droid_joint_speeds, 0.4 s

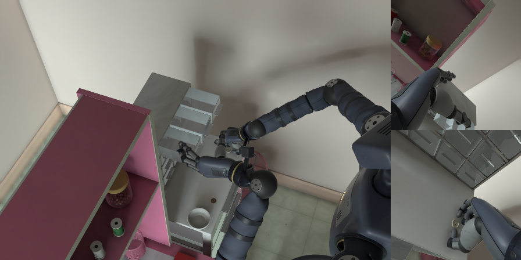R joints 45 52 -80 82 27 -36 63, 566 -330 -4, 0 0 -100, 100 -5 0, 17, tips 17 25 107, 17 69 108, 6 44 74, -10 40 66, -21 39 59. L joints 64 21 -40 130 19 -95 132, 537 20 559, 57 -80 -21, -79 -60 11, 96, tips 15 12 123, 21 -106 124, 4 -106 125, -13 -107 122, -28 -104 102. Torso joints 739. Camera 251 729 1663, 23 -54 -81, -93 -37 -2

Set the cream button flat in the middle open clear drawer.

[0.00, 0.00, 0.00, 0.00, 0.00, 0.00, 0.00, 0.92, 0.001, 0.006, -0.001, 0.002, -0.017, -0.001, 0.000, 0.000, 0.000, 0.000, 0.000, 0.000, 0.000, 0.000, 0.000, 0.00, 0.00, 0.00, 0.00, 0.00, 0.00, 0.00, 0.00, 0.000, 0.000, 0.000, 0.000, 0.000, 0.000, 0.000, 0.000, 0.000, 0.000, 0.000, 0.000, 0.000, 0.000, 0.000, 0.000]
